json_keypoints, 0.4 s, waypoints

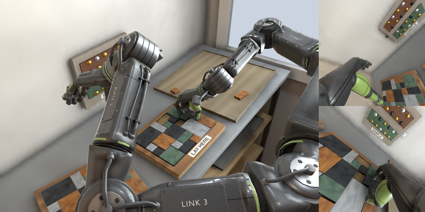R 457 -84 27, 3 1 -100, 100 -4 3, 14, tips 18 27 107, 17 66 108, 6 45 63, -10 43 56, -22 42 51. L 513 260 275, 14 30 -94, -99 0 -15, 96, tips 15 12 123, 21 -106 124, 4 -106 125, -13 -107 122, -28 -104 102. Base. Camera 45 570 701, 50 -60 -63, -80 -60 -5
{"right": {"points": [453.1, -85.9, 147.4, 440.0, -83.8, 27.0, 473.5, -85.0, 28.0], "thumb": [17.7, 26.7, 106.6], "index": [17.4, 66.0, 107.6], "middle": [6.2, 44.6, 62.6], "ring": [-9.9, 42.9, 55.9], "little": [-22.0, 42.3, 50.9]}, "left": {"points": [496.2, 223.7, 387.8, 455.9, 259.4, 265.9, 570.6, 259.7, 283.2], "thumb": [15.1, 12.0, 123.1], "index": [21.1, -105.6, 124.2], "middle": [4.0, -106.2, 125.3], "ring": [-12.5, -106.9, 121.5], "little": [-28.1, -104.4, 102.2]}, "base": [0.0, 0.0, 0.000]}

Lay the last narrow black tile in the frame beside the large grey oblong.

{"right": {"points": [452.8, -86.1, 148.4, 441.2, -84.0, 28.0, 471.7, -85.1, 28.9], "thumb": [17.3, 27.3, 106.1], "index": [17.4, 65.5, 107.2], "ring": [-10.0, 43.1, 55.8], "little": [-21.6, 42.3, 50.8]}, "base": [0.1, 0.2, 0.000]}
